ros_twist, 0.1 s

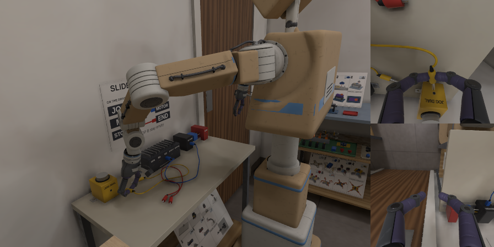R 359 -309 162, 20 0 -98, 0 100 0, 26, tips 0 -21 146, 0 21 146. L 422 467 49, 22 7 -97, -28 96 0, 7, tips 0 12 129, 0 -11 130. Base. Camera -211 879 550, 60 -73 -32, -78 -62 -6

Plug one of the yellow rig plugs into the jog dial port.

right_twist: {linear: {x: 0.000, y: 0.000, z: 0.000}, angular: {x: 0.00, y: 0.00, z: 0.00}}
right_gripper: {position: 0.026}
right_thumb: {thumb_x: 0.000, thumb_y: 0.000, thumb_z: 0.000}
right_index: {index_x: 0.000, index_y: 0.000, index_z: 0.000}
left_twist: {linear: {x: 0.035, y: 0.076, z: -0.047}, angular: {x: -0.03, y: 0.04, z: -0.82}}
left_gripper: {position: 0.000}
left_thumb: {thumb_x: 0.000, thumb_y: 0.000, thumb_z: 0.000}
left_index: {index_x: 0.000, index_y: 0.000, index_z: 0.000}
cmd_vel: {linear: {x: 0.000, y: 0.000}, angular: {z: 0.00}}
